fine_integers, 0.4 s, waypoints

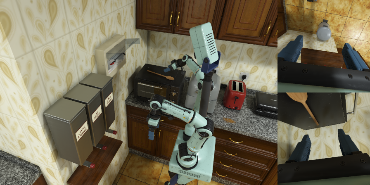R 296 -457 1294, 73 -24 -64, 25 97 -8, 65. L 181 281 1267, 0 0 -100, 0 100 0, 94. Camera -32 1081 2135, 30 -76 -58, -93 -37 1
29595,-45714,129443,2458,22614,-2235,6536,18101,28146,126671,3,31389,3,9400

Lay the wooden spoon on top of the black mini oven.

done
